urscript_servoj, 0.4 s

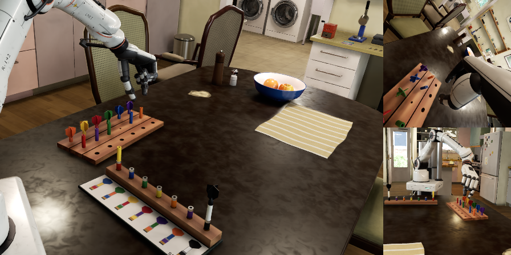R joints -48 39 77 -51 42 28, 632 508 147, 15 -21 -97, 86 52 2, 26, tips 21 34 176, 21 100 179, 9 62 105, -14 57 94, -30 55 84. Torso joints 460. Camera 102 -638 659, 50 74 -45, 85 -51 11
servoj([-0.8349, 0.6851, 1.3418, -0.8839, 0.7261, 0.4938])
rq_move(207)
set_thumb([0.021, 0.034, 0.176])
set_index([0.021, 0.100, 0.179])
set_middle([0.009, 0.062, 0.105])
set_ring([-0.014, 0.057, 0.094])
set_little([-0.030, 0.055, 0.084])
set_torso([0.460])

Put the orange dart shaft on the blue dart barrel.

servoj([-0.8673, 0.9794, 0.9079, -0.9380, 1.0006, 0.4929])
set_thumb([0.021, 0.034, 0.177])
set_index([0.021, 0.099, 0.178])
set_ring([-0.014, 0.057, 0.093])
